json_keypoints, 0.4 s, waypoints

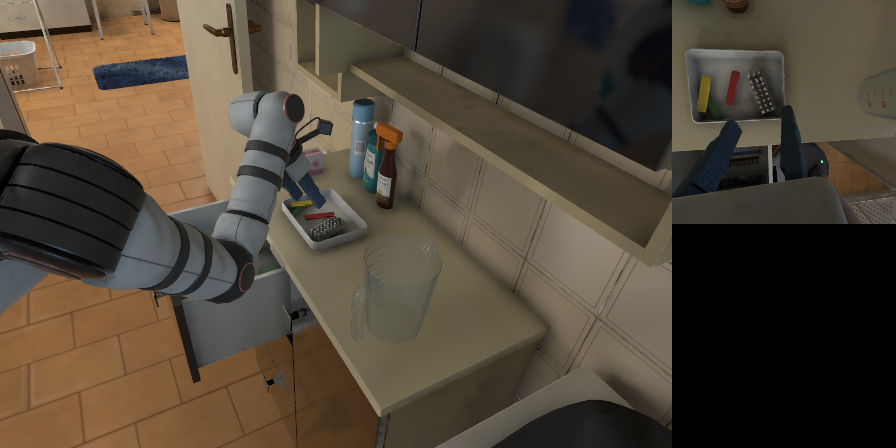R 524 -229 363, 25 -42 -87, -49 -83 26, 61. Camera -168 -470 862, 77 22 -60, 30 -95 3
{"arm": {"points": [493.8, -178.3, 467.4, 543.8, -194.9, 352.2, 503.7, -262.6, 373.4]}}

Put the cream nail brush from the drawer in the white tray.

{"arm": {"points": [494.4, -178.0, 467.1, 544.6, -193.8, 351.3, 502.9, -263.8, 373.6]}}
